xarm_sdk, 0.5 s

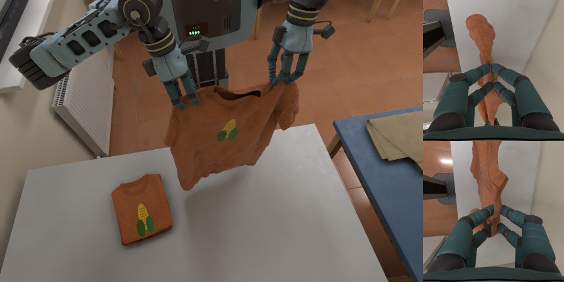R 400 -116 1306, 21 20 -96, 98 -4 20, 0, tips 19 -1 131, 19 15 130, -19 12 131, -19 -3 131. L 400 116 1306, 19 -20 -96, 98 3 19, 0, tips 19 4 132, 19 -11 132, -19 -7 132, -19 7 132. Base. Camera 810 -125 1753, -53 7 -84, 23 97 -6
right.set_servo_cartesian([400.0, -115.8, 1305.8, 167.9, -11.9, 90.1])
right.set_gripper_position(0)
right.move_thumb(18.9, -0.7, 130.8)
right.move_index(18.6, 14.9, 130.3)
right.move_middle(-18.6, 12.5, 130.9)
right.move_ring(-18.6, -3.1, 131.2)
left.set_servo_cartesian([399.9, 116.3, 1306.3, 168.7, 11.9, 89.7])
left.set_gripper_position(0)
left.move_thumb(19.3, 3.6, 131.9)
left.move_index(18.6, -11.3, 132.0)
left.move_middle(-18.6, -7.0, 131.7)
left.move_ring(-18.6, 7.1, 132.3)
base.move(0.0, 0.0, 0.0)

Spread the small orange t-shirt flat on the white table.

right.set_servo_cartesian([399.5, -115.5, 1306.3, 167.9, -11.9, 90.1])
right.move_thumb(18.6, 25.3, 111.9)
right.move_index(18.6, -24.0, 103.8)
right.move_middle(-18.6, -27.0, 103.0)
right.move_ring(-18.6, 33.3, 99.5)
left.set_servo_cartesian([399.9, 116.3, 1306.5, 168.7, 11.9, 89.7])
left.move_thumb(18.6, -25.6, 111.4)
left.move_index(18.6, 30.1, 101.3)
left.move_middle(-18.6, 32.5, 100.5)
left.move_ring(-18.6, -33.3, 99.7)
